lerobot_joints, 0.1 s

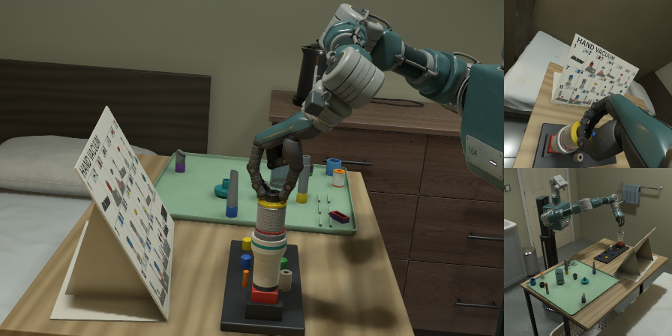R joints 111 -11 -102 66 81 -98 113, 574 169 238, 1 1 -100, 77 -64 0, 19, tips 15 29 124, 24 63 125, 6 64 125, -10 42 56, -22 41 51. Torso joints 644. Base. Camera 880 1192 615, -24 -92 -31, -97 23 7
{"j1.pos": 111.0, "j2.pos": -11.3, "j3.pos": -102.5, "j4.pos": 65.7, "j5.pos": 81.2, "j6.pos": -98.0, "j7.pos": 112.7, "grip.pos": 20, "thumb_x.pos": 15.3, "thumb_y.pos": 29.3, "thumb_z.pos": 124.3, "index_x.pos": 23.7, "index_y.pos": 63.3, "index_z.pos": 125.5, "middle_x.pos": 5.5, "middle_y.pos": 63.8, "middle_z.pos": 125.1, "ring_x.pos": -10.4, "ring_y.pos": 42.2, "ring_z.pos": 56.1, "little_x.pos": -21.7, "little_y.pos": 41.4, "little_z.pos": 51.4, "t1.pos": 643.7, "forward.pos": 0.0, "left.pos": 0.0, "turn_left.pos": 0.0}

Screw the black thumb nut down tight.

{"j1.pos": 106.1, "j2.pos": -17.9, "j3.pos": -98.1, "j4.pos": 51.5, "j5.pos": 79.5, "j6.pos": -111.1, "j7.pos": 122.2, "grip.pos": 4, "thumb_x.pos": 18.4, "thumb_y.pos": 46.3, "thumb_z.pos": 119.2, "index_x.pos": 22.0, "index_y.pos": 53.8, "index_z.pos": 122.5, "middle_x.pos": 6.1, "middle_y.pos": 54.7, "middle_z.pos": 121.6, "ring_x.pos": -10.6, "ring_y.pos": 42.5, "ring_z.pos": 55.7, "little_x.pos": -21.3, "little_y.pos": 41.4, "little_z.pos": 51.4, "t1.pos": 643.7, "forward.pos": 0.0, "left.pos": 0.0, "turn_left.pos": 0.0}
